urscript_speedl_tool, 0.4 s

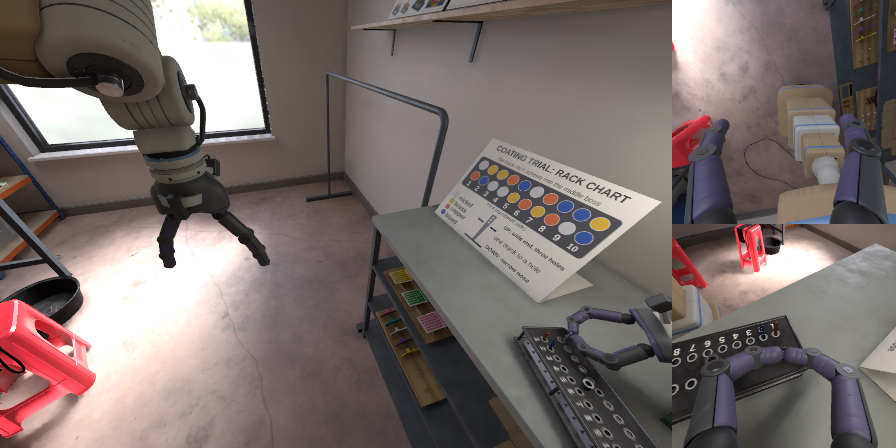R 443 451 253, -74 60 31, 39 -1 92, 0, tips 0 -9 129, 0 7 130. L -191 277 282, 0 100 0, 100 0 3, 126, tips 0 75 146, 0 -74 147. Base. Head -2 36. Camera 1335, 0 59 81, 100 0 0

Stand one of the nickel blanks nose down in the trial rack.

speedl(in_tool([-0.006, 0.000, 0.005, -0.01, -0.10, 0.01]), a=5) # right
rq_move(255) # right
set_thumb([0.000, 0.000, 0.000]) # right
set_index([0.000, 0.000, 0.000]) # right
speedl(in_tool([0.000, 0.000, 0.000, 0.00, 0.00, 0.00]), a=5) # left
rq_move(0) # left
set_thumb([0.000, 0.000, 0.000]) # left
set_index([0.000, 0.000, 0.000]) # left
set_base([0.000, 0.000, 0.000])
set_head([0.00, 0.00])
